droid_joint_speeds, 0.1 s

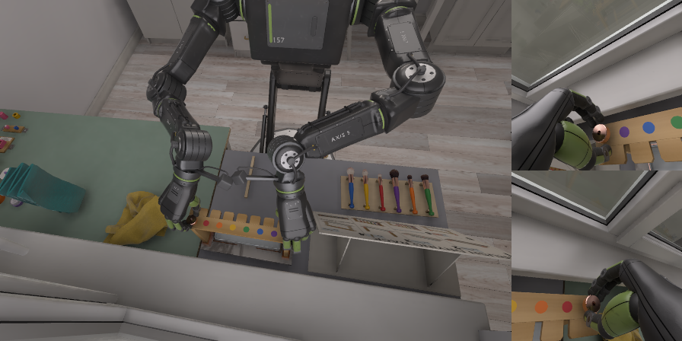R joints 66 25 -54 80 28 -93 63, 635 -192 218, 0 0 -100, 89 -45 0, 19, tips 15 29 124, 24 64 125, 7 63 125, -9 41 57, -21 41 52. L joints 92 13 -98 72 57 -78 85, 630 57 216, 0 0 -100, -94 -35 0, 33, tips 15 -23 125, 24 -71 126, 6 -71 125, -10 -41 65, -21 -39 59. Torso joints 432. Base. Camera 819 71 871, -46 -17 -87, -20 98 -8

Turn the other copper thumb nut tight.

[0.19, -0.60, 0.02, -0.82, -0.43, -0.80, 1.16, 0.95, 0.000, 0.000, 0.000, 0.000, 0.000, 0.000, 0.000, 0.000, 0.000, 0.000, 0.000, 0.000, 0.000, 0.000, 0.000, -0.09, -0.66, 0.10, -1.02, 0.11, -0.90, 1.03, 0.66, 0.000, 0.000, 0.000, 0.000, 0.000, 0.000, 0.000, 0.000, 0.000, 0.000, 0.000, 0.000, 0.000, 0.000, 0.000, 0.000, 0.000, 0.000, 0.00]
